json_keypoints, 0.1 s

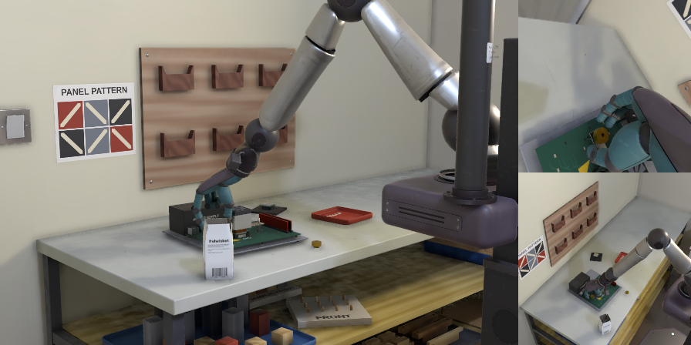R 524 310 59, 4 -6 -100, 81 59 0, 35, tips 18 22 125, 24 71 126, 6 71 126, -10 40 66, -22 39 60. Base. Camera -819 1132 445, 81 -57 -17, -58 -82 0
{"arm": {"points": [518.9, 316.7, 178.7, 502.1, 293.9, 59.0, 546.1, 326.1, 59.1], "thumb": [18.0, 21.6, 124.8], "index": [23.7, 71.0, 125.7], "middle": [6.0, 71.1, 125.6], "ring": [-9.9, 40.1, 66.1], "little": [-21.6, 39.1, 59.9]}, "base": [0.0, 0.0, 0.000]}

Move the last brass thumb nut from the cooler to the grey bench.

{"arm": {"points": [516.8, 315.6, 178.5, 499.9, 292.6, 58.8, 543.9, 324.9, 58.8], "thumb": [16.3, 21.2, 124.7], "middle": [6.0, 71.3, 125.6], "little": [-21.4, 39.1, 60.1]}, "base": [0.0, 0.1, 0.001]}
